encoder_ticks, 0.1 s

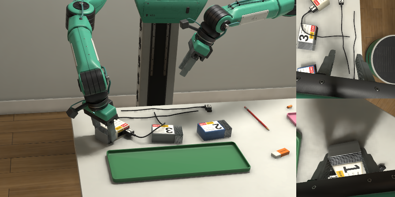R joints 80 22 -94 30 -75 86 -123, 771 -312 25, -18 20 -96, -78 -63 1, 60. L joints 91 21 -92 83 108 -67 -38, 634 -41 186, -6 -46 -89, -99 12 0, 44. Torso joints 574. Camera 2137 -402 865, -88 14 -46, 13 99 5
2957,2303,980,2392,1194,3031,652,60,3084,2285,1006,2995,3273,1291,1612,44,574

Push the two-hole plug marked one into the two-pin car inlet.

2957,2306,977,2401,1191,3027,658,83,3084,2285,1006,2995,3273,1291,1612,44,573
